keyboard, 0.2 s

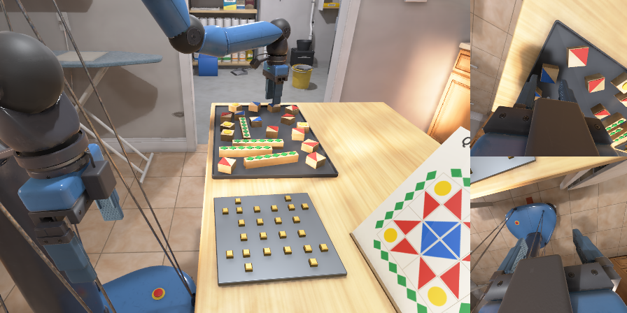R -181 298 271, 10 99 0, 2 0 -100, 94. L 139 352 985, 0 100 0, 36 0 -93, 45. Base. Camera 406, 1 52 85, 100 -1 0

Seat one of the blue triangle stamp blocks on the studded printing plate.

L> f17
